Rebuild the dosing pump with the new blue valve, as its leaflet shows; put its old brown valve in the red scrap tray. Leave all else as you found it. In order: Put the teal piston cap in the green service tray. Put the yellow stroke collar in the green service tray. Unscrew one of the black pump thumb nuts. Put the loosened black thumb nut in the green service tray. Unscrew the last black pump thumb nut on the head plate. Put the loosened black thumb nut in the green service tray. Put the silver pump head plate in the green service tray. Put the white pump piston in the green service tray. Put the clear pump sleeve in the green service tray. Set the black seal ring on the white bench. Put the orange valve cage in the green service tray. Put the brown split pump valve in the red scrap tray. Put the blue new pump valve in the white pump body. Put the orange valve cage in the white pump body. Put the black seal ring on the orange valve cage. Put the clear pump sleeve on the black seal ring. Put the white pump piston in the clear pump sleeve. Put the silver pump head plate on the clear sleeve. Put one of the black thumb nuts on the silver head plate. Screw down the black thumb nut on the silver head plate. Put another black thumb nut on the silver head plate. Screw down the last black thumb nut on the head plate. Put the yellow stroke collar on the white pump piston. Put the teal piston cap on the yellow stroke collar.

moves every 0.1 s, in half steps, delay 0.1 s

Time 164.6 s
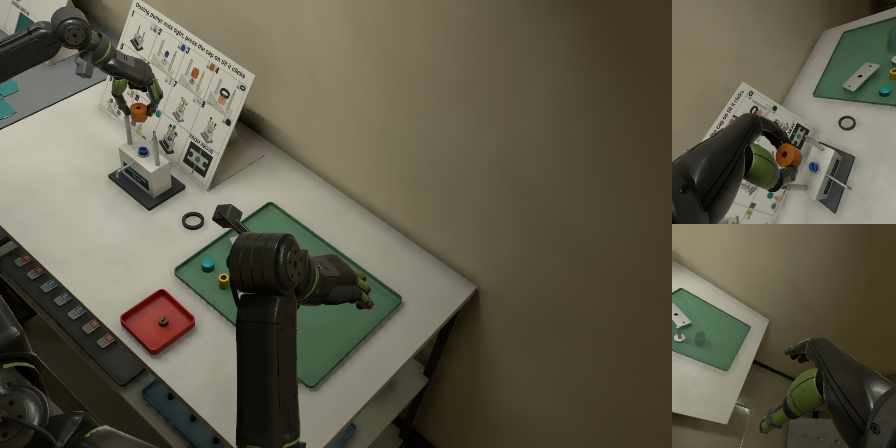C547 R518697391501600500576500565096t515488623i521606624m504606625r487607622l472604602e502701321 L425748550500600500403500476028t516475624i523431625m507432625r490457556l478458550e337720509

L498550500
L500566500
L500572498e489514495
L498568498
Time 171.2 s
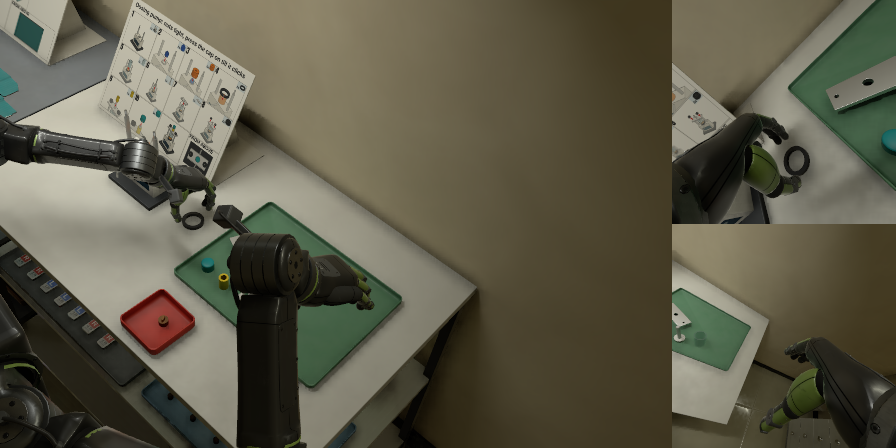C547 R518697390501600500576500565096t515488623i521606624m504606625r487607622l472604602e502701321 L455794522500600500424501436058t515490624i524417625m507416625r490460566l479461560e358740507

hold
L498514500
L496528500
L496530500
L498522500500500500500
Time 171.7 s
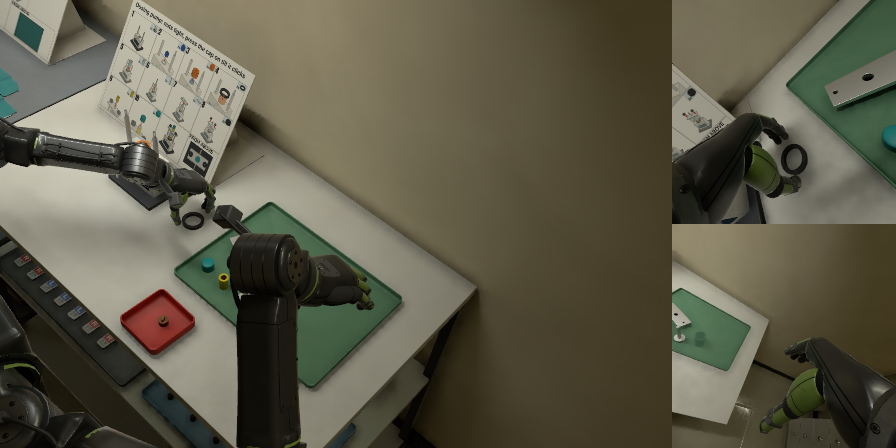C547 R518697390501600500576500565096t515488623i521606624m504606625r487607622l472604602e502701321 L455798522500600500423500436058t515490624i524417625m507416625r490460566l479461560e358742507

L498512498
hold
L498502498
hold
Lt500495500i500505500m500505500
L498500498
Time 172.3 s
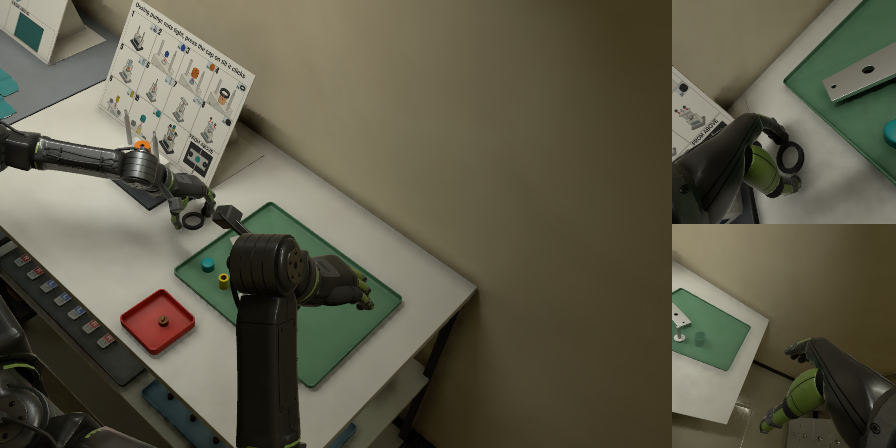C547 R518697390501600500576500565096t515488623i521606624m504606625r487607622l472604602e502701321 L455800522500600500423501436057t515490624i524418625m506417625r490460566l479461560e358742506

L498498498i500505500
Lt500495500i500505500m500505500
Lt500496500i500505500m500505500
Lt500496500i500505500m500505500
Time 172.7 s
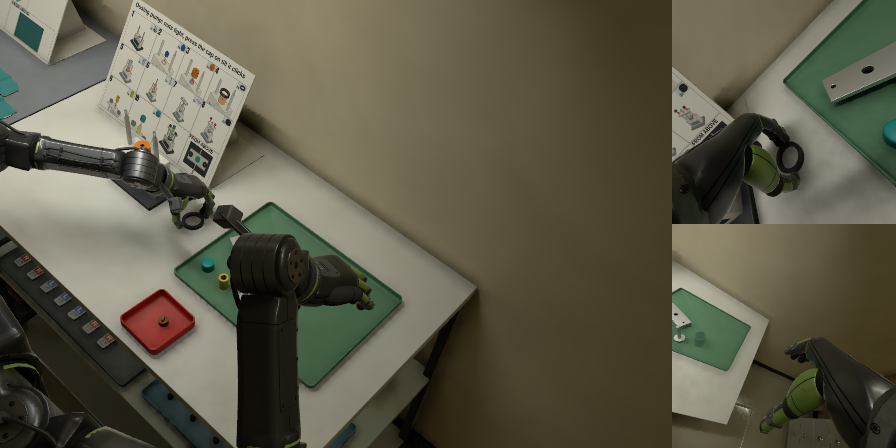C547 R518697390501600500576500565096t515488623i521606624m504606625r487607622l472604602e502701321 L455800522500600500423500436046t515485624i524424625m506424625r490460566l479461560e358742506

Lt500501500i500501500m500505500
Lt500498500i500501500m500501500
Lt501493499i500503499m500502499r500500499l500500499
Lt501489499i500504499m500502499r500500497l501500497
Lm500503499
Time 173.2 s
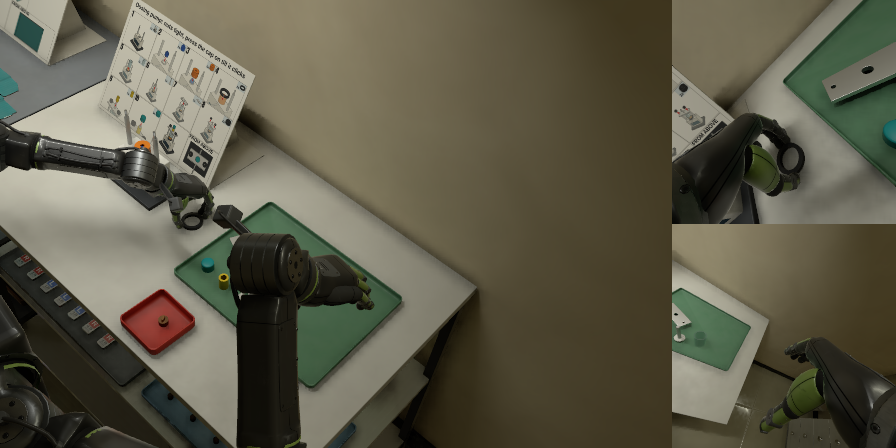C547 R518697390501600500576500565096t515488623i521606624m504606625r487607622l472604602e502701321 L455800522500600500423500436044t515485624i524425625m506426625r490460565l478461559e358742506

Li499505500m500504499r500500497l501499497
Lr500500497l501500497
L500494500
L498480500r500500497l500500498
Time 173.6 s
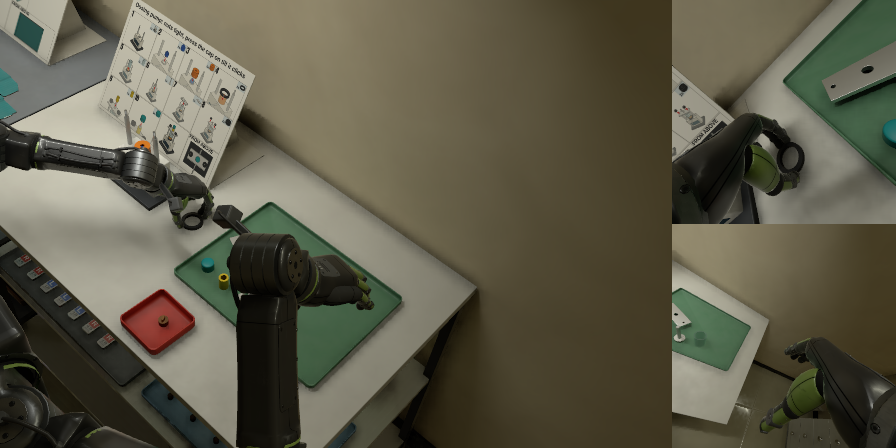C547 R518697390501600500576500565096t515488623i521606624m504606625r487607622l472604602e502701321 L455800522500600500423500436043t515484624i524425626m506426625r491460561l480461555e358742506

L498460500500502500500
L496434500500506500500r499499497l500500498e495464513
L494414503500512500500e491454515
L491402507500514500500l500499498
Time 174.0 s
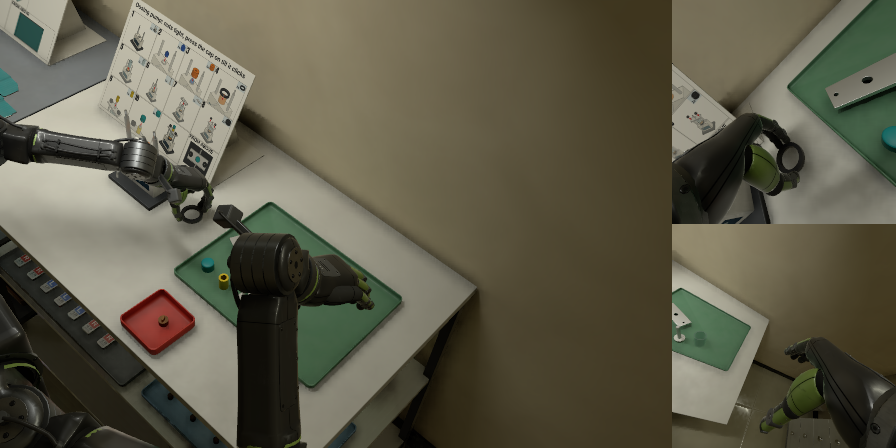C547 R518697391501600500576500565096t515488623i521606624m504606625r487607622l472604602e502701321 L455789522500600500421500438043t515484624i524425626m506426625r490459558l479460553e357735509

L485398510500514500500
L479398514500516500500r500499499
L474400521500516500500
L469404527498516500500r500499499l500499499
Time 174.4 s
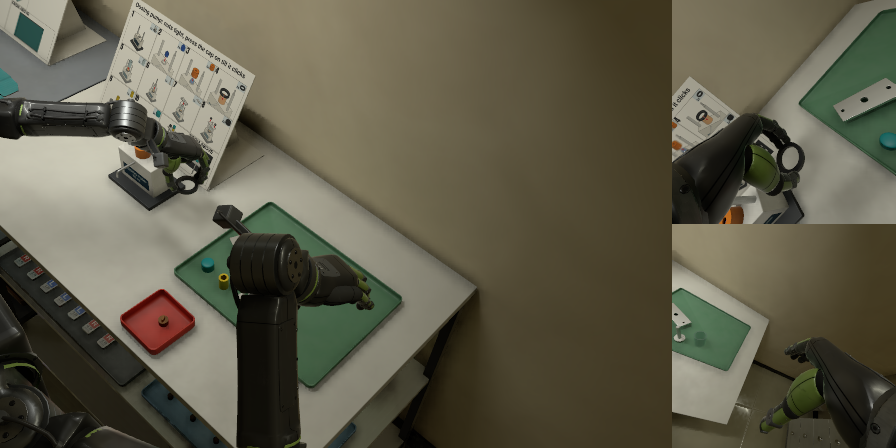C547 R518697390501600500576500565096t515488623i521606624m504606625r487607622l472604602e502701321 L451765526500600501414501449043t515484624i524425626m506426625r490459557l479459552e352727511

L463408530498516500500
L455414537500516500500
L448424545500516500500
L439444554500518500500
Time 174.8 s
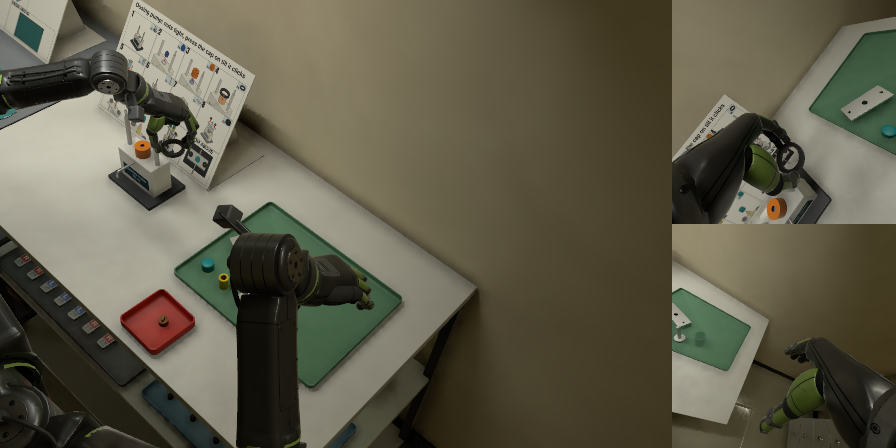C547 R518697390501600500576500565096t515488623i521606624m504606625r487607622l472604602e502701321 L441747534500600500408500460043t515484624i524425626m506426625r490458556l478458551e347720511

L430466561500518500500
L428494561500518500500
L433518557500516500500e467500493
L456530539500512500500e480500496
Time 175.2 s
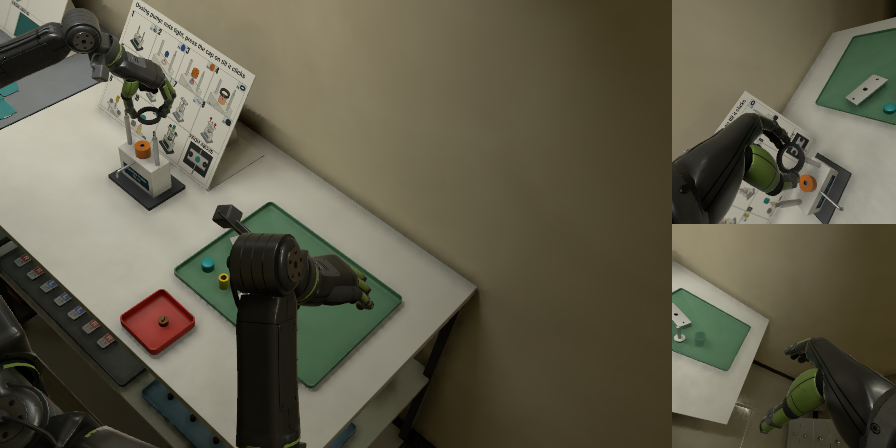C547 R518697391501600500576500565096t515488623i521606624m504606625r487607622l472604602e502701321 L428744546500600500404500471043t515484624i524425626m506426625r490458556l478458551e338718510

L481532516500508500500
L494520503
L500506498
hold
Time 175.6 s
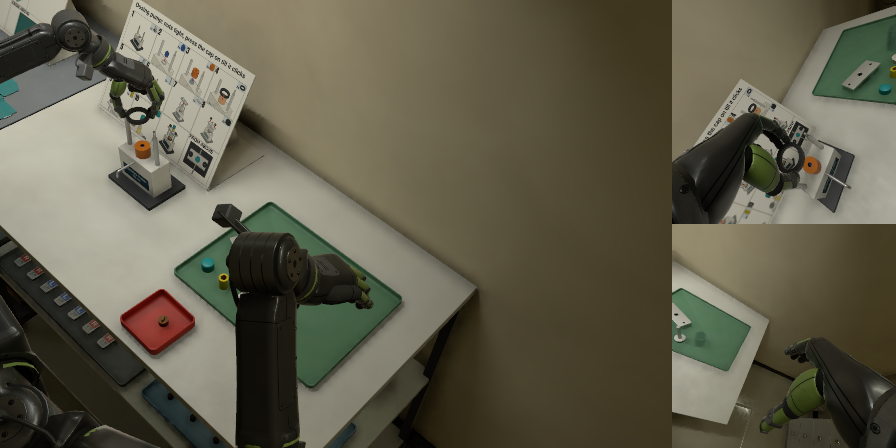C547 R518697391501600500576500565096t515488623i521606624m504606625r487607622l472604602e502701321 L424750550500600500403500476043t515484624i524425626m506426625r490458556l478458551e337719509

hold
hold
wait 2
L500496496
hold
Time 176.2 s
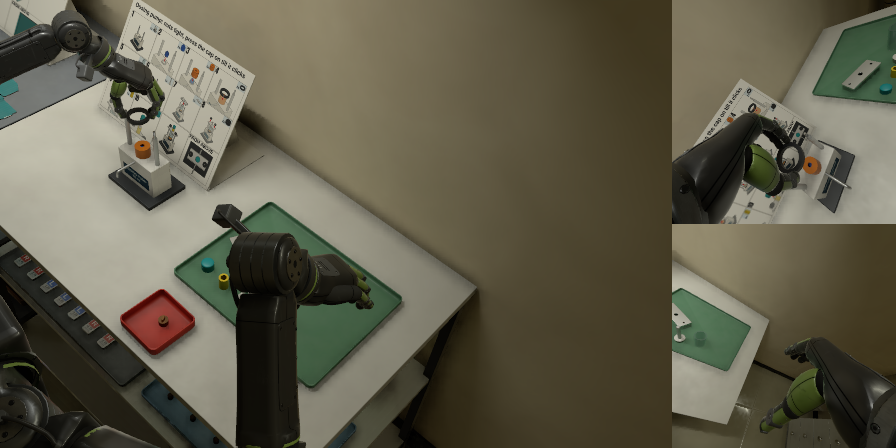C547 R518697391501600500576500565096t515488623i521606624m504606625r487607622l472604602e502701321 L424750550500600500403500476043t515484624i524425626m506426625r490458556l478458551e337719509

hold
hold
L500516500
L500538500
